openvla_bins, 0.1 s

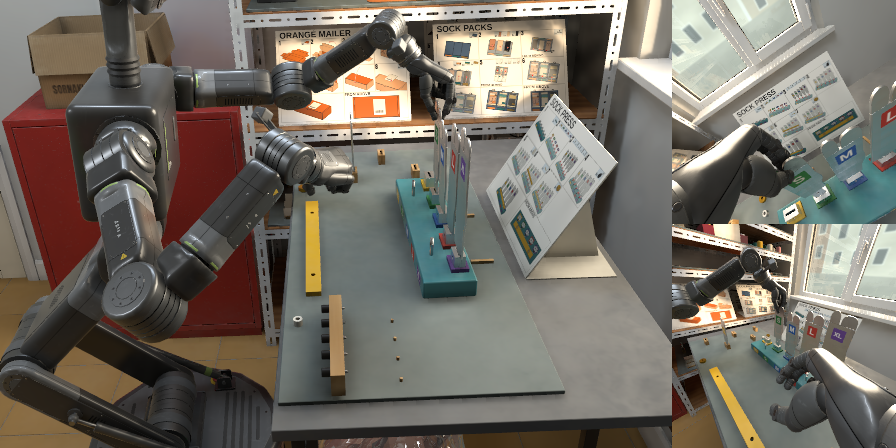R -27 -73 1259, -13 45 88, 83 -43 35, 28, tips 15 25 125, 23 69 126, 6 68 126, -10 40 66, -22 39 59. L 232 -250 1528, 9 92 37, -100 8 5, 0, tips 15 -40 124, 23 -54 125, 6 -53 126, -9 -41 60, -20 -39 54. Base. Camera 807, -4 -87 -48

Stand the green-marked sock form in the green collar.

128 128 128 128 128 128 74 128 128 128 128 128 128 128 128 128 128 128 128 128 128 128 128 128 128 129 128 128 0 128 128 128 128 128 128 128 128 128 128 128 128 128 128 128 128 128 128
